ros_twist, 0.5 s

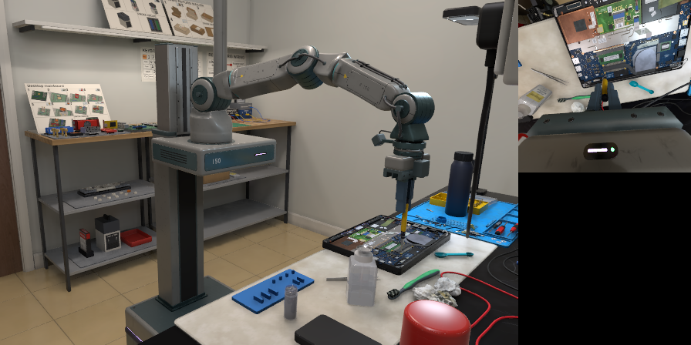R 767 7 134, 1 0 -100, 12 99 1, 10. Base. Camera 1150 -848 409, -69 69 -23, 70 71 2

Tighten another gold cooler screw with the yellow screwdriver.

twist: {linear: {x: 0.005, y: -0.007, z: 0.001}, angular: {x: -0.03, y: -0.01, z: 2.02}}
gripper: {position: 0.000}
cmd_vel: {linear: {x: 0.000, y: 0.000}, angular: {z: 0.000}}
